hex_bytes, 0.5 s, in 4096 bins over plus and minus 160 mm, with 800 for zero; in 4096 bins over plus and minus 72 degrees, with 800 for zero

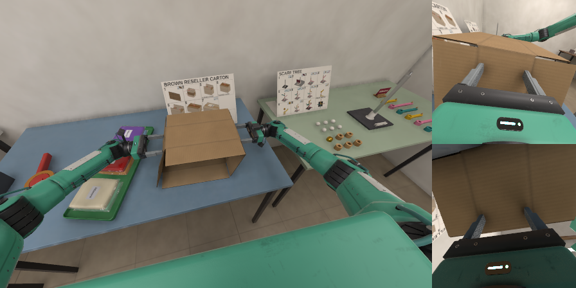R 102 564 557, -98 0 -18, 18 0 -98, 90. L -260 563 491, 98 0 18, 18 0 -98, 90. Base. Head -11 49. Camera 699, 0 75 66, 100 0 0

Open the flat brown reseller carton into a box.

7AF7FF8568008008002DD8448018578008008002E9800800800800800
